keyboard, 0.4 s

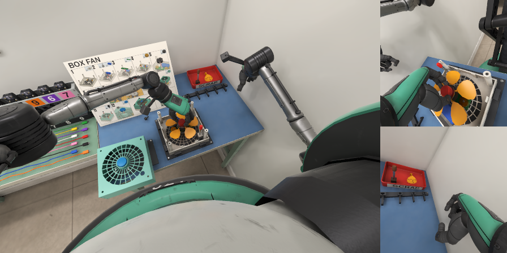R 226 468 494, -1 100 1, 36 0 93, 20, tips 17 22 106, 17 72 108, 6 43 75, -10 40 66, -21 39 60. L -36 535 343, 1 100 1, -98 0 21, 23, tips 16 -29 124, 25 -66 126, 6 -67 125, -10 -43 56, -22 -42 51. Base. Head -15 59. Camera 1434, 0 86 51, 100 0 0

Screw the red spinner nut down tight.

L> d2 e29 x14
